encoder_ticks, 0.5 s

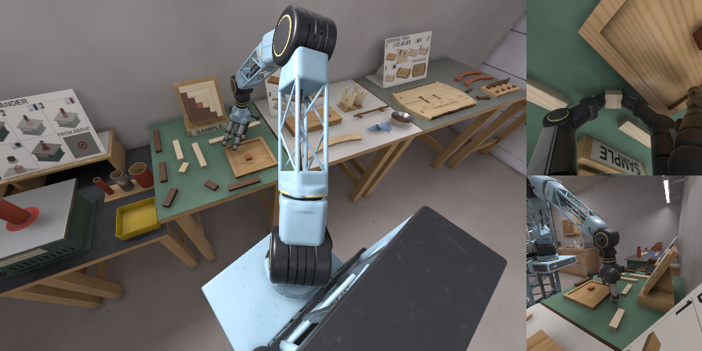R joints 42 45 26 92 -16 49 -128, 729 -272 26, 2 10 -99, -44 89 8, 25, tips 0 -27 175, 30 120 161, 0 21 177, -30 120 161. Torso joints 454. Base. Camera -1 156 748, 48 -38 -79, -62 -78 0
2531,2555,2349,3094,1861,2605,592,25,0,-27,175,30,120,161,0,21,177,-30,120,161,454,0,0,2048

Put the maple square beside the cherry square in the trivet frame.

2536,2537,2357,3092,1868,2626,586,9,0,-16,172,30,105,171,0,6,172,-30,105,171,454,0,0,2048
